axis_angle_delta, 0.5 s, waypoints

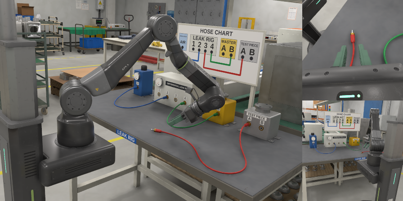R 474 -138 64, -38 69 -62, 87 49 1, 27. Base. Camera -491 -1040 549, 65 71 -28, 75 -66 5

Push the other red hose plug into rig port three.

position: -2.6 4.7 -2.9; rotation: 0.02 1.00 0.02 0.6
base: 0.0 0.0 0.0
